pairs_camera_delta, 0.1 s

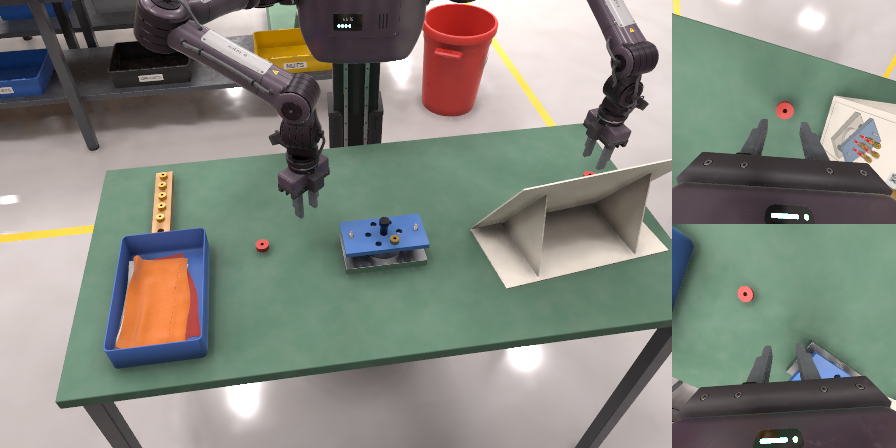R -66 -38 1260, 1 70 72, 67 -54 51, 33. L 671 -170 1464, 1 70 72, 31 68 -67, 46. Base. Camera 1872, -1 -70 -72

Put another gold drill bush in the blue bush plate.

R: position x=-49 y=-6 z=+11 rotation rx=+0.1 ry=-0.1 rz=+0.1 | L: position x=+0 y=+0 z=+0 rotation rx=+0.0 ry=+0.1 rz=-0.1 | base forward=+0 left=+0 turn_left=+0.0
